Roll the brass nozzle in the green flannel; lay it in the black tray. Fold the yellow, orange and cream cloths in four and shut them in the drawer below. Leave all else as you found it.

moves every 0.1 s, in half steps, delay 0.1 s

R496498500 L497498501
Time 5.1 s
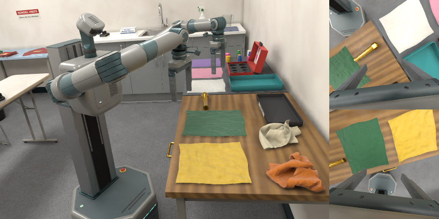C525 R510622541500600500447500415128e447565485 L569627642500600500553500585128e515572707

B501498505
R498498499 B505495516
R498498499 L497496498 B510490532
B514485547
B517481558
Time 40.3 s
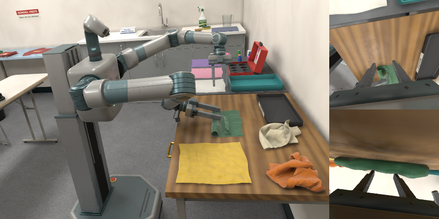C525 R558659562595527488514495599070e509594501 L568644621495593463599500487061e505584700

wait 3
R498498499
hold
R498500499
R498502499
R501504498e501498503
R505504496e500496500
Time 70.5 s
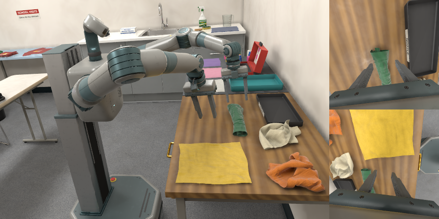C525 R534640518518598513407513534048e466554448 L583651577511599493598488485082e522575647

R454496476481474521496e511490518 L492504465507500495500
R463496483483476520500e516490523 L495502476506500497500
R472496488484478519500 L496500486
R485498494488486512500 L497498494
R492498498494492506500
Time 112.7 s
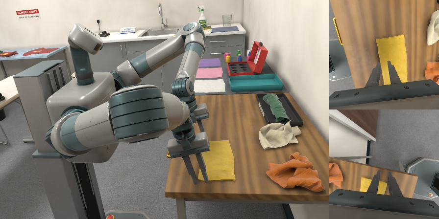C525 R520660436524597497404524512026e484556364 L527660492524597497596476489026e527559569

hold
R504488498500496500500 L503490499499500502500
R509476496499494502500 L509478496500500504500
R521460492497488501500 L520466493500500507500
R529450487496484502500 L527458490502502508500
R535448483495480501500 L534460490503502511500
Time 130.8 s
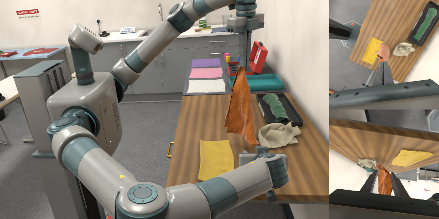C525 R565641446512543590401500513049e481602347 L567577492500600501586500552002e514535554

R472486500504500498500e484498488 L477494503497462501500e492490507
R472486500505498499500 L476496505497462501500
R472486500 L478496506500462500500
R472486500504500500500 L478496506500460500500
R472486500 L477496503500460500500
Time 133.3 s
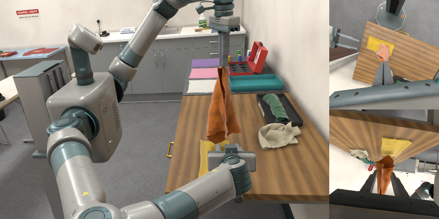C525 R543631443512531594401500513049e463603335 L549576494500600500462500593002e499522562

hold
hold
hold
hold
hold
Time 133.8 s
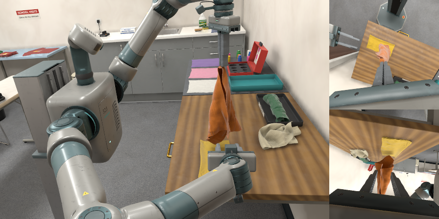C525 R543631443512531594401500513049e463603335 L549576494500600500462500592002e499521562

B500504500
B500515500
B499528500
B499540500
L499498513 B499550500
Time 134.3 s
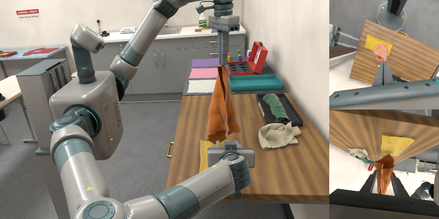C525 R544631451512531594401500513049e463603342 L550576501500600501462499592002e500521568

B498558499
B498561499
B498562500
B499560500
B499555499
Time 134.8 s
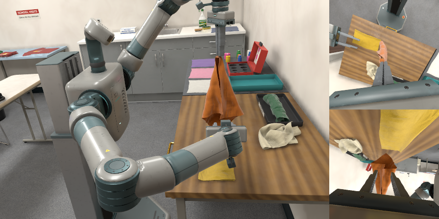C525 R547631487512531594401500513049e467603379 L554576537500600500462500592002e504521605

B499547500
B499537500
B499525500
B499512500
L497498494
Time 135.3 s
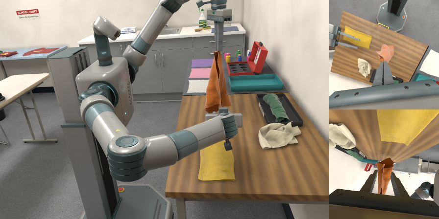C525 R549631506512531594401500513049e468603397 L556576556500600499462500592002e505521623

hold
hold
hold
hold
hold
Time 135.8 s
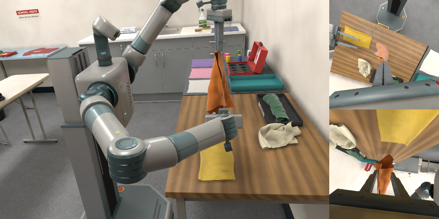C525 R549631504512531594401500513049e468603397 L555576554500600500462500592002e505522623

hold
hold
hold
hold
hold
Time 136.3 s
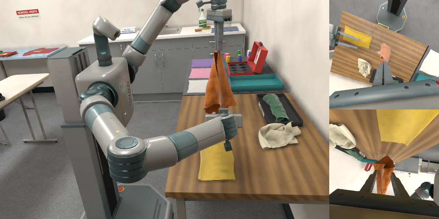C525 R549631504512531594401500513049e468603397 L555576554500600500462500592002e505521623

hold
hold
hold
hold
hold
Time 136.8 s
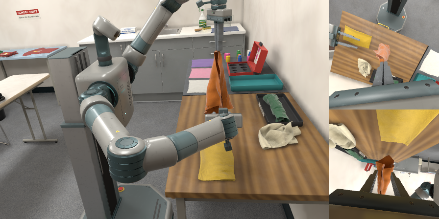C525 R549631504512531594401500513049e468603397 L555576554500600500462500592002e505521623

hold
hold
hold
hold
hold
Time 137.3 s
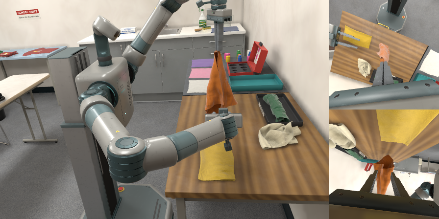C525 R549631504512531594401500513049e468603397 L555576554500600500462500592002e505521623

hold
hold
hold
hold
hold
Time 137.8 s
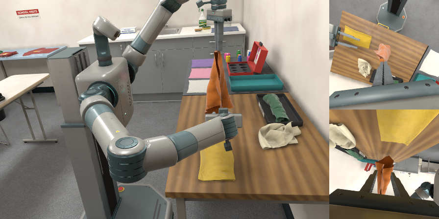C525 R549631504512531594401500513049e468603397 L555576554500600500462500592002e505521623

hold
hold
hold
hold
hold
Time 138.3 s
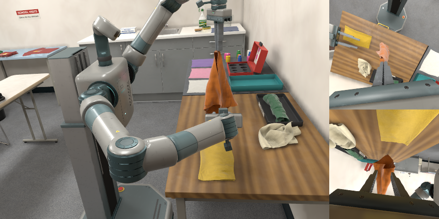C525 R549631504512531594401500513049e468603397 L555576554500600500462500592002e505521623

hold
hold
hold
hold
hold
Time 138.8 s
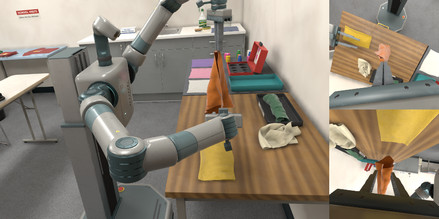C525 R549631504512531594401500513049e468603397 L555576554500600500462500592002e505521623

hold
hold
hold
hold
hold
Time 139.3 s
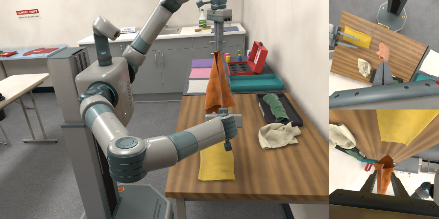C525 R549631504512531594401500513049e468603397 L555576554500600500462500592002e505521623

hold
hold
hold
hold
hold
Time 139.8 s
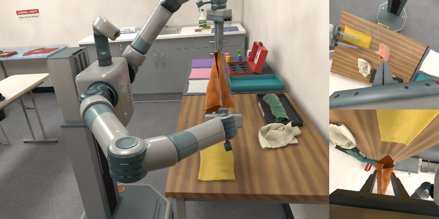C525 R549631504512531594401500513049e468603397 L555576554500600500462500592002e505521623

hold
hold
hold
hold
hold
